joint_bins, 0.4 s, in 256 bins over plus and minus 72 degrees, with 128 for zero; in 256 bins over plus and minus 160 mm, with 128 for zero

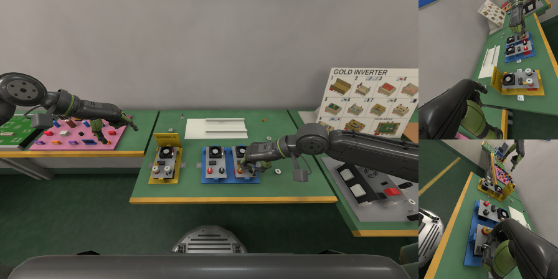R joints 81 69 -93 130 87 -46 -10, 344 -154 36, -2 1 -100, 35 94 0, 0, tips 18 33 106, 20 52 108, 7 44 65, -10 42 58, -21 41 52. L joints 81 80 -71 111 108 -66 -26, 418 304 147, 0 0 -100, -58 82 0, 59, tips 15 4 124, 15 -97 125, 7 -44 74, -10 -40 66, -21 -39 59. Torso joints 340. Base. Head 0 50. Camera 98 0 500, 64 0 -77, 0 -100 0

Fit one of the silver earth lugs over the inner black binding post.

128 129 128 130 127 128 129 0 128 128 128 128 129 128 128 128 128 128 128 128 128 127 129 128 128 128 128 128 128 128 158 128 128 128 128 128 128 128 128 128 128 128 128 128 128 128 128 128 128 128 128 128
